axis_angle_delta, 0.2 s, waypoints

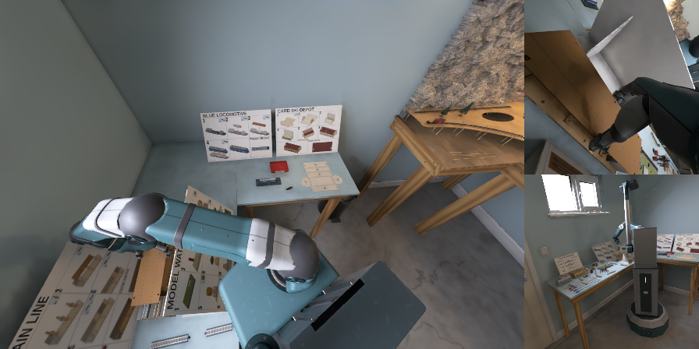R 391 385 118, -20 10 -98, -41 -91 -1, 88, tips 15 -5 124, 21 99 126, 4 97 126. Base. Camera 4 133 858, 53 -34 -78, -54 -84 0

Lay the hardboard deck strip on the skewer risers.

position: 0.3 -0.6 0.0; rotation: -0.19 0.80 -0.57 0.9; gripper: 7.3; thumb: 0.0 1.0 0.1; index: 0.0 -0.4 0.2; middle: 0.0 -0.6 -0.1
base: 0.0 0.0 0.0
